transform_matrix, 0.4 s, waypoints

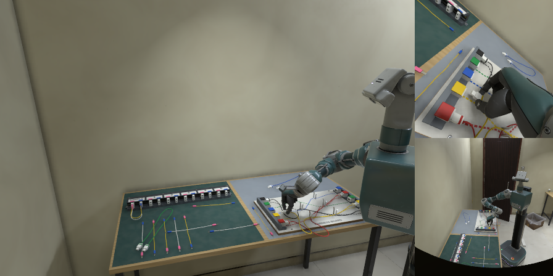R 398 -147 58, 3 1 -100, 73 -68 2, 3, tips 18 34 124, 19 58 126, 7 45 63, -10 43 56, -22 42 51. Base. Camera 89 929 745, 55 -78 -29, -82 -57 -2
matrix: 0.679 0.733 0.031 0.398 0.733 -0.680 0.009 -0.147 0.028 0.016 -0.999 0.058; gripper: 0.003; thumb: 0.018 0.034 0.124; index: 0.019 0.058 0.126; middle: 0.007 0.045 0.063; ring: -0.010 0.043 0.056; little: -0.022 0.042 0.051
base: 0.000 0.000 0.000

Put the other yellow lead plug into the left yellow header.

matrix: 0.692 0.721 0.036 0.396 0.722 -0.691 -0.037 -0.143 -0.002 0.052 -0.999 0.039; gripper: 0.000; thumb: 0.020 0.051 0.118; index: 0.020 0.040 0.118; ring: -0.011 0.043 0.056; little: -0.021 0.041 0.052
base: 0.000 0.000 -0.001
